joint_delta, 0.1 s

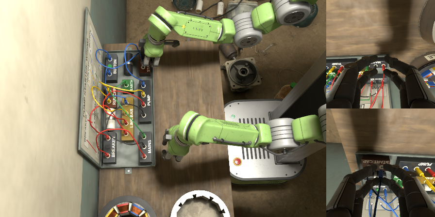R joints -5 13 16 89 134 129 44, 581 -153 96, 25 2 -97, -9 100 0, 12, tips 18 -14 147, 18 14 147, -18 8 146, -18 -9 147. L joints 1 -15 49 88 129 138 33, 505 201 135, 26 -1 -97, 7 100 0, 12, tips 18 14 147, 18 -14 147, -18 -14 147, -18 15 147. Torso joints 758. Base. Camera 513 462 1274, 1 -33 -94, -100 2 -2

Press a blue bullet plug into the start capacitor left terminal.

R496501498498497496502499i500500500m499491496r497509496 L500500500500500500500501t500500500i500500500m500499500r500501500 B500500500
